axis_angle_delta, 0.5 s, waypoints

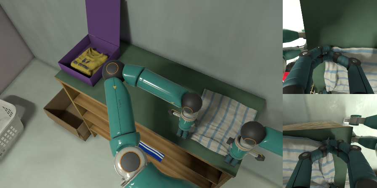R 379 -35 863, -2 1 -100, -100 -8 2, 0, tips 0 0 136, 12 5 141, -12 5 141. L 366 167 864, -2 -2 -100, 100 8 -2, 0, tips 0 1 138, 12 -5 142, -12 -4 141. Base. Camera -26 42 1758, 41 37 -83, 61 -79 -6

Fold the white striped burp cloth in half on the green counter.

right position: 0.1 0.1 -0.2; rotation: 0.36 0.82 -0.45 0.5; thumb: 0.0 -0.8 0.8; index: 0.0 0.3 0.5; middle: 0.0 0.2 0.4
left position: 0.1 0.1 -0.2; rotation: 0.13 0.99 0.06 0.6; gripper: 0.3; thumb: 0.0 0.9 0.6; index: 0.0 -0.4 0.4; middle: 0.0 -0.5 0.5
base: 0.0 0.0 0.0
